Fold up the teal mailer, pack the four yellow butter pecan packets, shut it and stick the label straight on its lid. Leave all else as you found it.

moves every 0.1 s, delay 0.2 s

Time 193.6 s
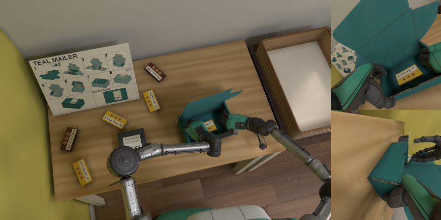C568 R577821372489571570403507478003t514544623i521562623m504563624r488563621l473563610e654765281 L535801340501600501551501414069t515495624i521411626m504412625r487411622l472410609e465731298

L444501481499470501500
L441501484499470500500e466504482
L438501485499471500500e462503477
L435501486499472500500e461502472
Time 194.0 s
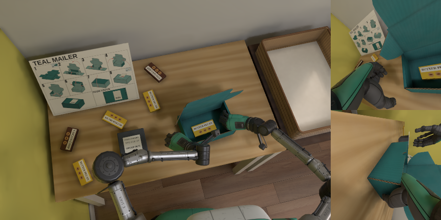C568 R577821372489571570403507478003t514544623i521562623m504563624r488563621l473563610e654765281 L514800330500600501580500440069t515495625i521411626m504411625r487411622l472410609e453732292

L433501486499473501500e460505468
L431500487499474501500e460507463
L430501487499474501500e461508459
L429500488499474500500e465508456
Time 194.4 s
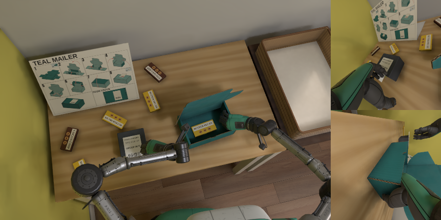C568 R577821372489571570403507478003t514544623i521562623m504563624r488563621l473563610e654765281 L488800324501600501596500474069t515495625i521411626m504411625r487411622l472410609e437733280

L430502488499475500500e470510456
L430502488499475501500e474511456
L431504488500477501500e480512459
L432509488500479501500e483513460
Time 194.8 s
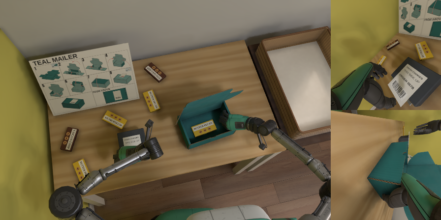C568 R577821372489571570403507478003t514544623i521562623m504563624r488563621l473563610e654765281 L460800319501600500600499508069t515495625i521411626m504411625r487411622l472410609e424737262

L432514488500483501500e487513463
L433519488499485501500
L434523488499488501500
L435525488500489501500
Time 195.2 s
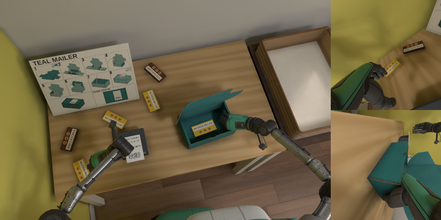C568 R577821372489571570403507478003t514544623i521562623m504563624r488563621l473563610e654765281 L430805313501600500593499537069t515495625i521411626m504411625r487411622l472410609e419742247

L449520491500492501500
L472511495
L492504500500499501500
hold
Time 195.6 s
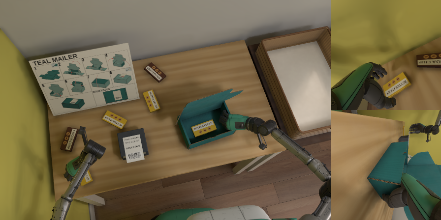C568 R577821372489571570403507478003t514544623i521562623m504563624r488563621l473563610e654765281 L410812309501600500588499547069t515495625i521411626m504411625r487411622l472410609e417745239

hold
hold
hold
L501500502
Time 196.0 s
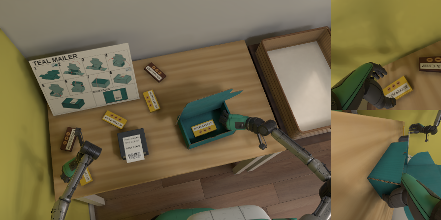C568 R577821372489571570403507478003t514544623i521562623m504563624r488563621l473563610e654765281 L410813308500600500588500547069t515495625i521411626m504411625r487411622l472410609e417745239

L502499502
hold
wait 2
L502512501
L504524500t500498500i500501500m500503500r500502500l500502500
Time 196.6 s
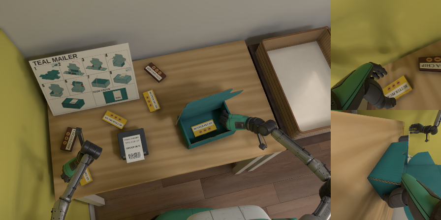C568 R577821372489571570403507478003t514544623i521562623m504563624r488563621l473563610e654765281 L410813309500600500588500547069t515495625i521411626m504411625r487411622l472410609e417745240

L504529500t500495500i500503500m500505500r500505500l500505500
L503525501m500505500l500504500
L502521501t500496500i500503500m500505500r500505500l500500499
L501517501t500496500i500504500m500505500r500505500l499497498
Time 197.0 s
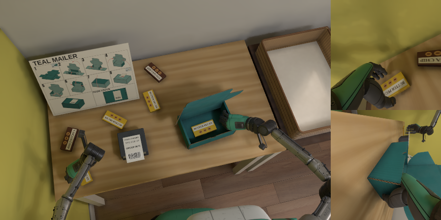C568 R577821372489571570403507478003t514544623i521562623m504563624r488563621l473563610e654765281 L411822309500600500588500547062t515492625i521414626m504416625r487415622l473417611e418746243

L500511501t500496500m500505500r500505500l499497498
L500504501t500496500i500504500m500505500r500505500l499492498
Lt500496500i500504500m500505500r500505500
Lt500496500i500504500m500505500r500505500
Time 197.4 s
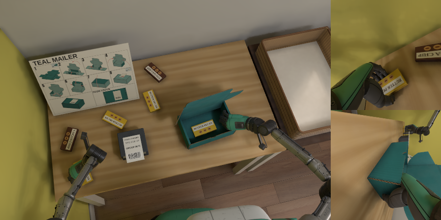C568 R577821372489571570403507478003t514544623i521562623m504563624r488563621l473563610e654765281 L412827309500600500588500547053t515487625i521418626m504421625r487421622l473416611e418746244

Lt500501500i500505500m500500499r500505500
Li500505500m500499500r500500499
Li500506500r500499500
Li500503500
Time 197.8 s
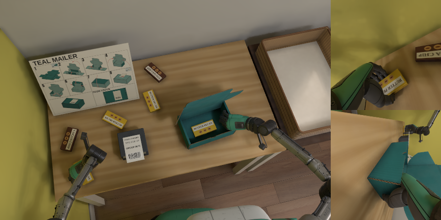C568 R577821372489571570403507478003t514544623i521562623m504563624r488563621l473563610e654765281 L412827308500600500588500547051t516489625i521423626m504423625r487425622l472410609e418746244

Lt500494499i500502499m500502499r500501500
L503486502t500489499i500504499m500503499
L509460504
L523445508500502500500i500506499m500502500
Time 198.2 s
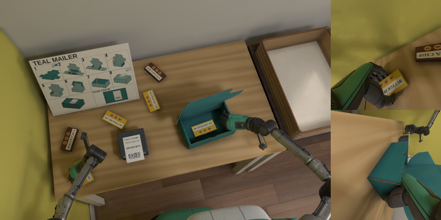C568 R577821372489571570403507478003t514544623i521562623m504563624r488563621l473563610e654765281 L412825308500600500588500547049t516487624i521424625m504423625r487424622l472410609e418746244

L540449511500505500500
L555461513499508500500e503487521
L564470514499510500500e507485529
L569477515499513500500e511484537
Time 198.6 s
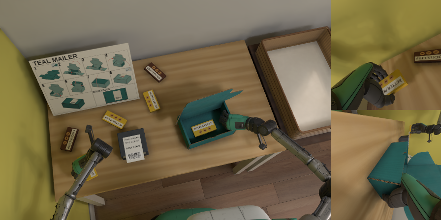C568 R577821372489571570403507478003t514544623i521562623m504563624r488563621l473563610e654765281 L429805312500600500591500540047t515487624i521424625m504424625r487424622l472410609e418743245

L572485514499516500500e514484540
L573491514499519499500e520484545
L574496514500522499500e524485545
L574500514500525499500e529489546
